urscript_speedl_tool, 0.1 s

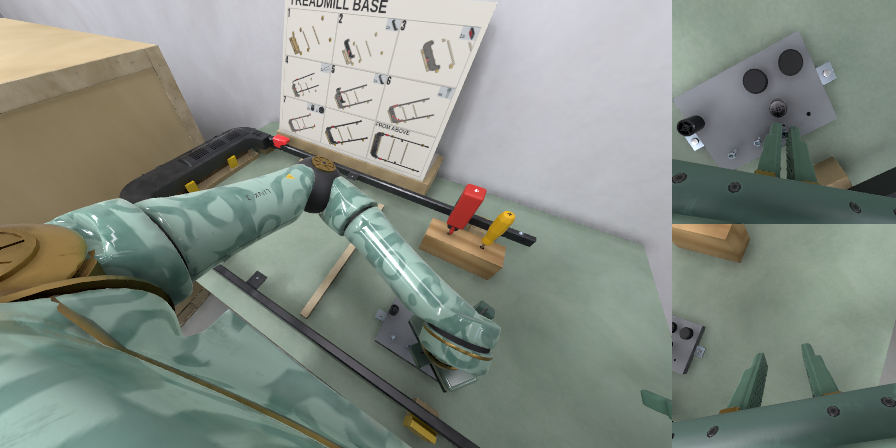R 472 400 10, 2 87 50, 100 -1 -3, 40. L 184 506 86, 16 99 5, 30 0 -95, 8. Base. Head 32 50. Camera 553, 0 77 64, 100 0 0

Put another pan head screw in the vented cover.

speedl(in_tool([0.000, 0.000, 0.000, 0.00, 0.00, 0.00]), a=5) # right
rq_move(162) # right
speedl(in_tool([-0.004, -0.033, -0.086, 0.03, 0.00, -0.17]), a=5) # left
rq_move(255) # left
set_base([0.000, 0.000, 0.00])
set_head([0.00, 0.00])
